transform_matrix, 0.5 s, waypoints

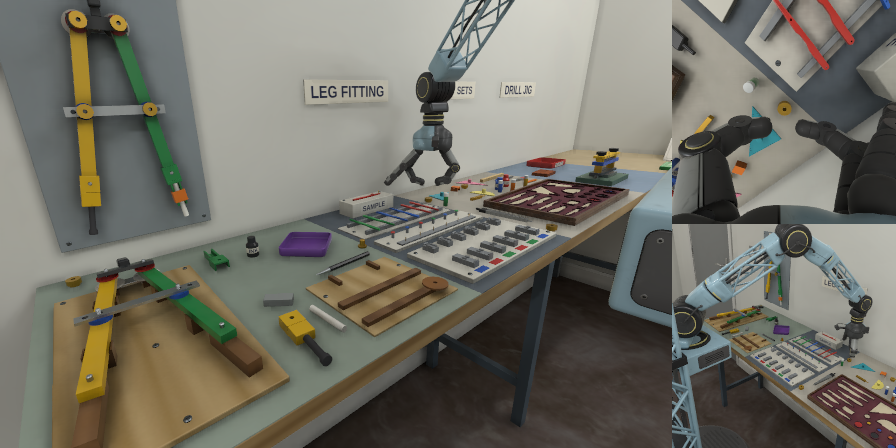R 725 -378 56, 0 1 -100, 82 57 0, 28, tips 0 -27 158, 30 125 157, 0 25 160, -30 123 158. Camera 140 532 297, 71 -63 -33, -67 -74 -4
matrix: -0.574 0.819 0.002 0.725 0.819 0.574 0.006 -0.378 0.004 0.005 -1.000 0.056; gripper: 0.028; thumb: 0.000 -0.027 0.158; index: 0.030 0.125 0.157; middle: 0.000 0.025 0.160; ring: -0.030 0.123 0.158

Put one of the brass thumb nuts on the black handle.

matrix: -0.523 0.852 0.010 0.725 0.853 0.523 0.000 -0.378 -0.005 0.008 -1.000 0.011; middle: 0.000 0.024 0.160; ring: -0.030 0.125 0.157
